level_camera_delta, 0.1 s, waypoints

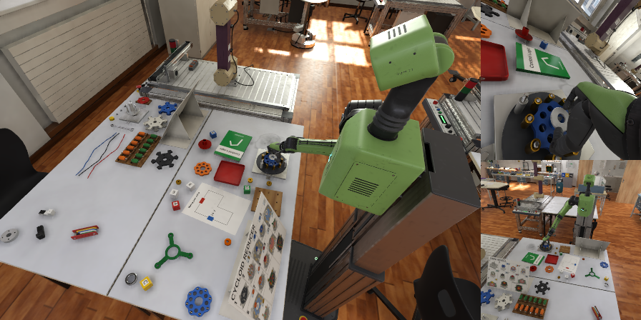R 225 1011 944, -1 100 2, -46 -2 89, 25, tips 16 19 107, 16 74 108, 6 45 65, -10 42 58. Base. Camera 1789, 2 74 67, 100 -3 0

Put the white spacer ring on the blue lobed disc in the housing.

R500506500500498500485t500504499i501496499m500500500r500498501 B500500500
